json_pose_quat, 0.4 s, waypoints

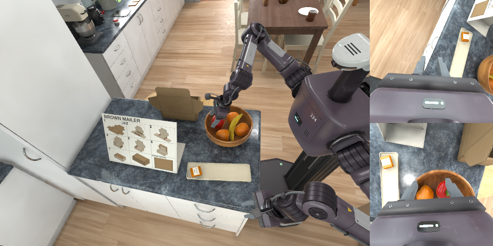R 510 -163 1071, 40 -4 -91, -9 -100 0, 72. L 473 303 1082, 49 -21 -85, 0 -97 24, 30. Base. Camera 625 472 1885, 3 -62 -79, -99 11 -13
{"right": {"position": [0.510, -0.163, 1.071], "rotation": [0.011, 0.977, -0.045, 0.207], "gripper": 0.072}, "left": {"position": [0.473, 0.303, 1.082], "rotation": [0.115, 0.960, 0.029, 0.252], "gripper": 0.030}, "base": [0.000, 0.000, 0.000]}

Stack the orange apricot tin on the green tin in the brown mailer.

{"right": {"position": [0.586, -0.020, 1.043], "rotation": [-0.001, 0.983, 0.006, 0.185], "gripper": 0.068}, "left": {"position": [0.473, 0.304, 1.082]}}
